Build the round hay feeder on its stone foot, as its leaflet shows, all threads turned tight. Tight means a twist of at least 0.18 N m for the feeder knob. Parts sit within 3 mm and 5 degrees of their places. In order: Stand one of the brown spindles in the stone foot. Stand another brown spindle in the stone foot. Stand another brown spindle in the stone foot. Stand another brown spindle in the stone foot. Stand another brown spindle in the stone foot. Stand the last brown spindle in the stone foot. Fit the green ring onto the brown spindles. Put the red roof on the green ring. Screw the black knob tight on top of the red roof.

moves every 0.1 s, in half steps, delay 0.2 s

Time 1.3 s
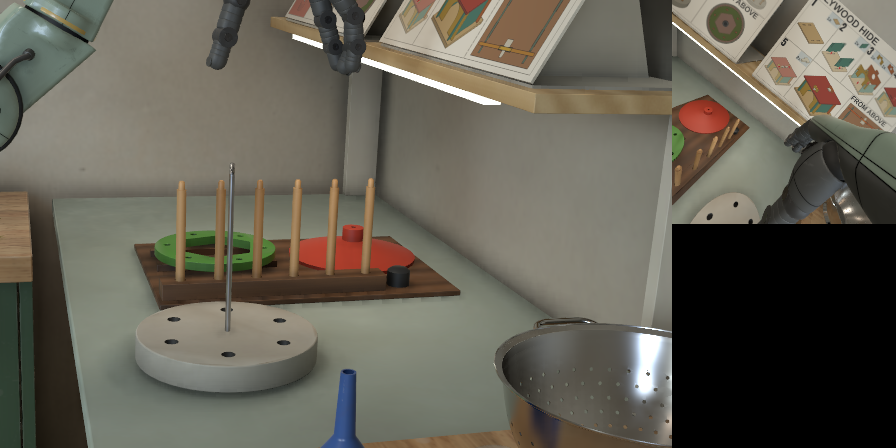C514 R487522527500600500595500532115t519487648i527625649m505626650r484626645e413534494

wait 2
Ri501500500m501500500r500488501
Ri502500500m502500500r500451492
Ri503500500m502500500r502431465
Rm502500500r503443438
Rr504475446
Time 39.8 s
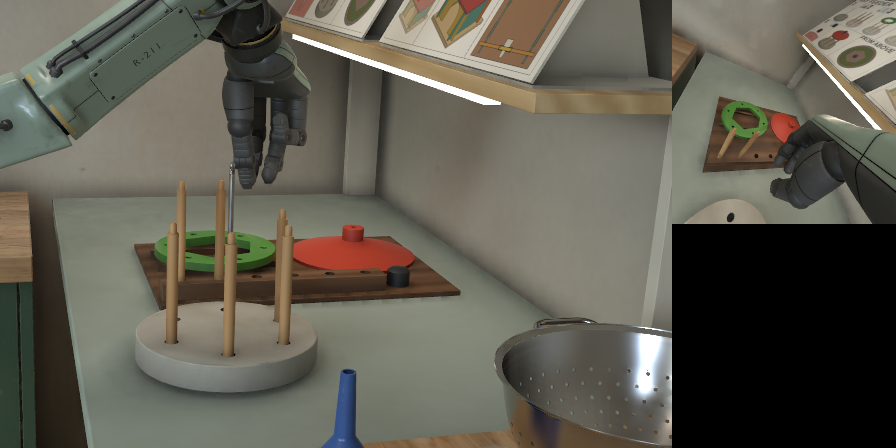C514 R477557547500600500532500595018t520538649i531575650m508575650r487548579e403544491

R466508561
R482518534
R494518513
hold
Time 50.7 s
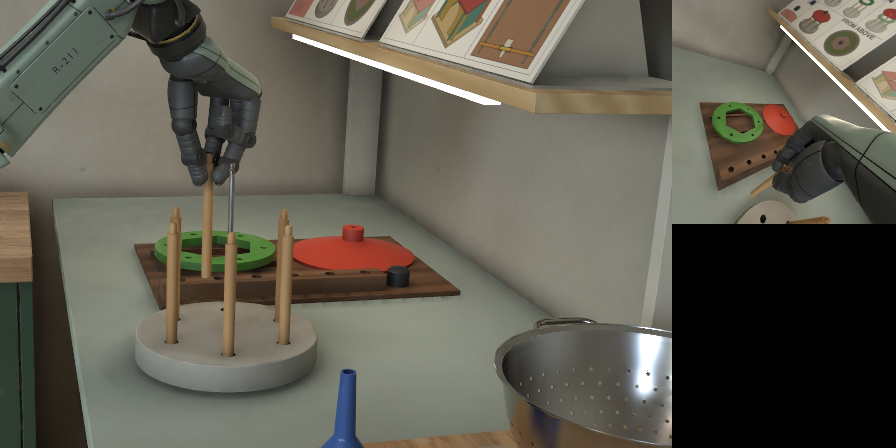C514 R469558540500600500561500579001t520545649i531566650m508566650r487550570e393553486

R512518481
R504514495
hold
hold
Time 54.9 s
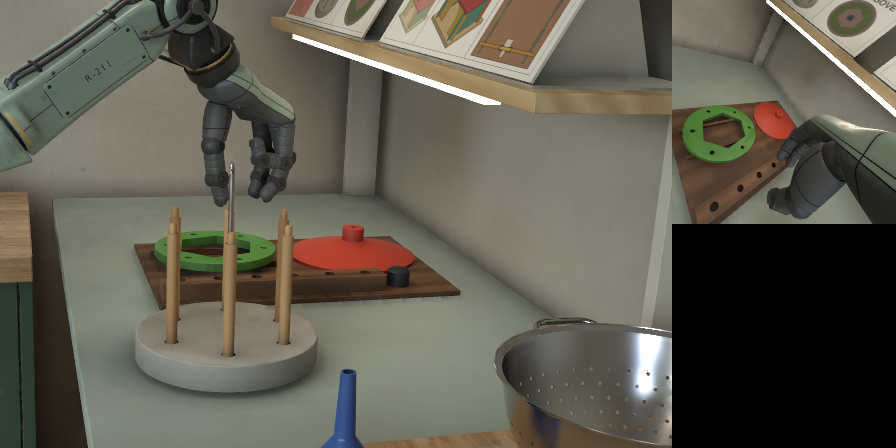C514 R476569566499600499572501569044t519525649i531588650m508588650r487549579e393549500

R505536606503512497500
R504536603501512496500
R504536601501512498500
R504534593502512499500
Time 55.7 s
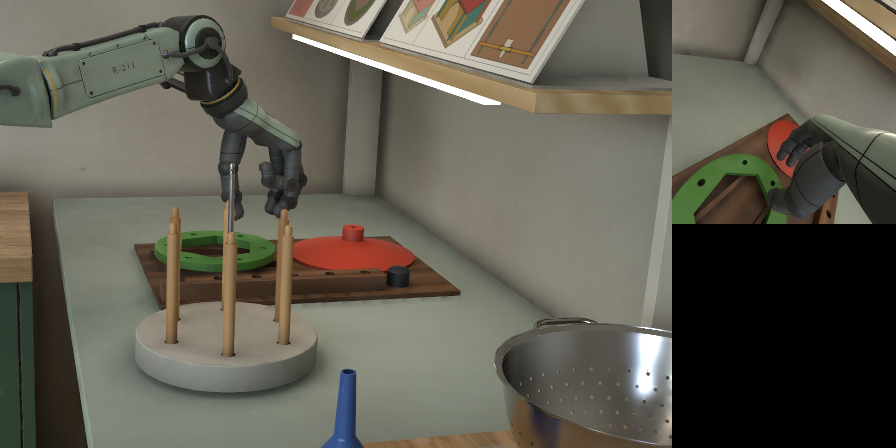C514 R478584607499600499583501557044t519525649i531588650m508588650r487549579e397530524

R502524509
hold
hold
R501502498
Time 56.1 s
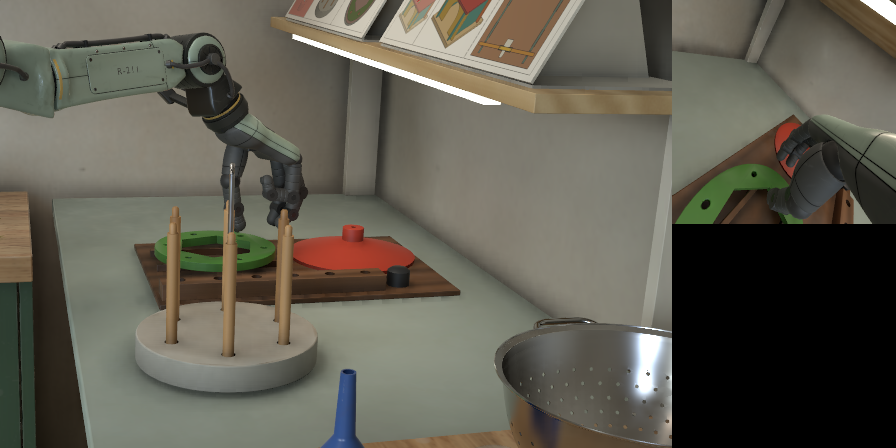C514 R478589611500600500583500556044t519525649i531588650m508588650r487549579e397527527

R500502500
hold
hold
R501508498
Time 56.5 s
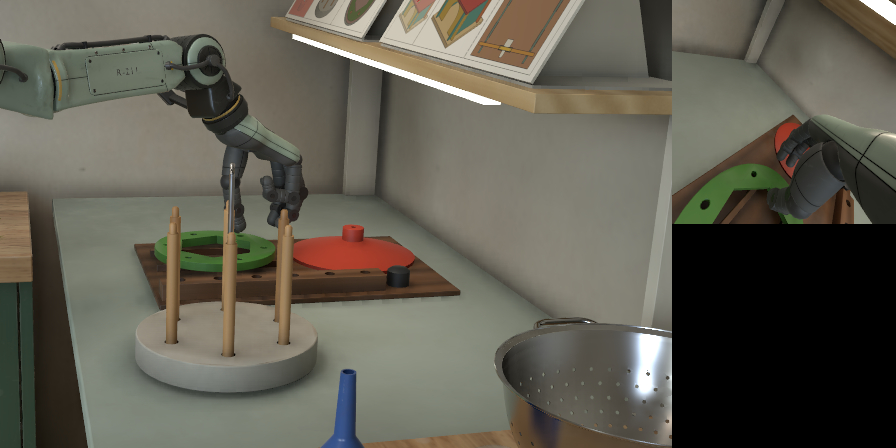C514 R478589611500600500583500556044t519525649i531588650m508588650r487549579e397527527

R501516498
R500526500
R500530500
R500528500
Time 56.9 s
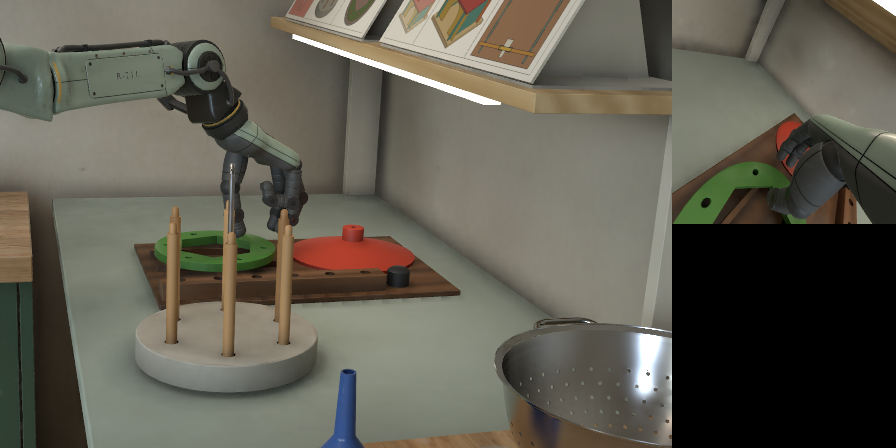C514 R478592610500600500583500556044t519525649i531588650m508588650r487549579e398527527

R500518500
R500508500
hold
hold
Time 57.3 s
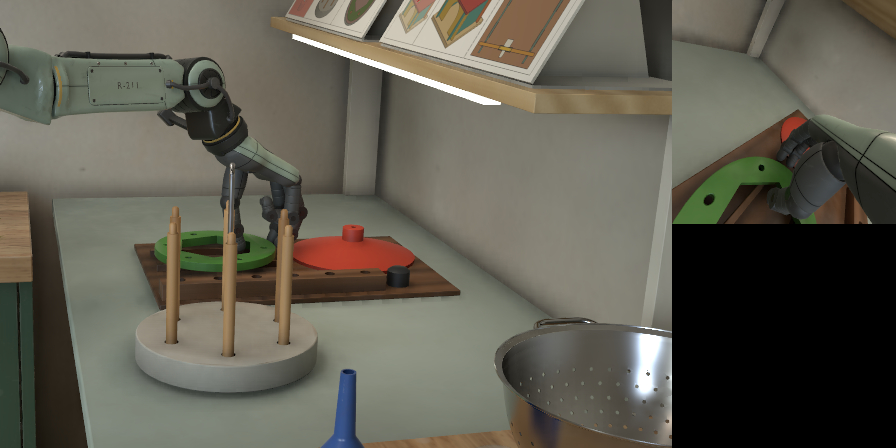C514 R478597610500600500583500556044t519525649i531588650m508588650r487549579e398526527

Rt500503500i500496500m500498500
Rt500506500i500493500m500495500
Rt500506500i500493500m500495500
Rt500505500i500493499m500495500
Rt500504500i500493499m500495500
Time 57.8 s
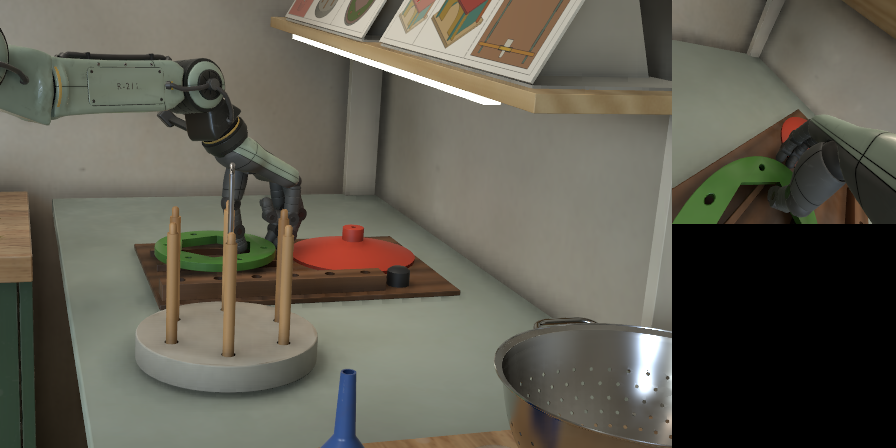C514 R478597611500600500583500556034t519530649i531582650m508584650r487549579e398526527

Rt500504500i500498500m500495500
Rt500499500m500495500
Rt500499500m500495500
Rt500506499i499496499m500498499
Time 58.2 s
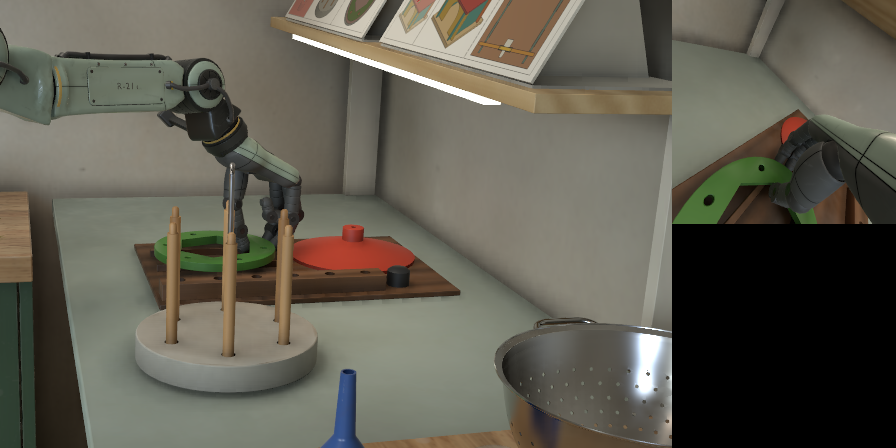C514 R478597611500600500583500556028t519532649i531579650m508578650r487549579e398526527

Rt501516496i499493498m499496498r500500497
Rt502524493i499489497m499493496
Rt502524493i499488497m499490496r500500496
Rm500489496r500500497
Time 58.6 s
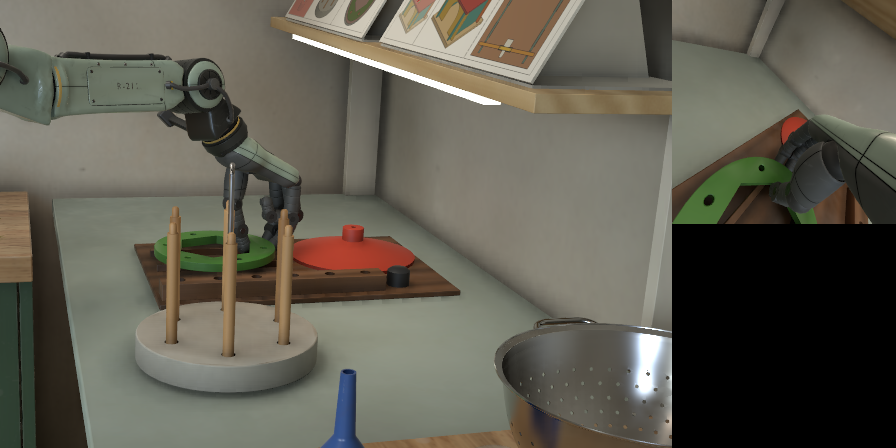C514 R478597611500600500583500556024t519534648i531577650m508578650r487549577e398526527

Ri498488496r500500497
Rr500500497
Rr500501497
Rr500501497
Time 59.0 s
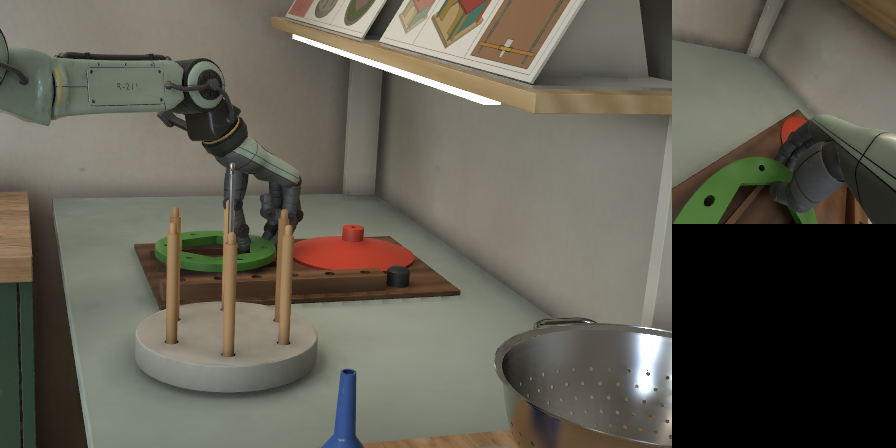C514 R478597611500600500583500556023t519534648i531577650m509577650r487549573e398526527

R500498500
R500486500r500501497
R501468498
R501448496
